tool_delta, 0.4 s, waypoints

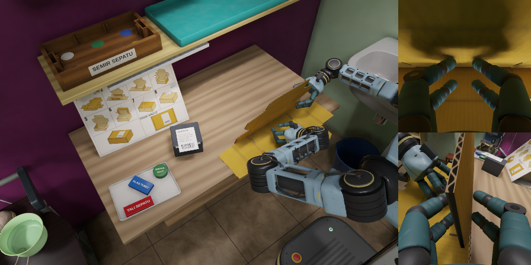R 357 919 889, -77 29 -57, -63 -25 73, 22, tips 19 -19 131, 19 20 131, -19 18 131, -19 -19 131. L 281 996 790, -44 61 66, -83 0 -56, 21, tips 19 18 131, 19 -19 131, -19 -19 131, -19 19 131. Base. Camera 1786, -4 78 63, 100 5 0

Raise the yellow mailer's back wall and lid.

R490557495479505560499i500500500m500501500r500500501 L509500507500501500508t502501500i500494502m500500500r500501500 B500500500
